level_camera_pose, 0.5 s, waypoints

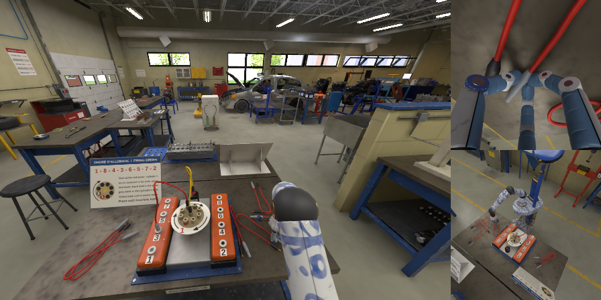R 261 739 469, 8 100 -5, 71 -2 71, 6, tips 0 -15 145, 8 6 142, -5 6 142. Base. Camera 752, 0 46 89, 100 0 0
R565685367508600495571498571006t500500500i500500500m500500500 B500500500

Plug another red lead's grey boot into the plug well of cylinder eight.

R565679367506600497572498569004t500523486i486484487m510484490
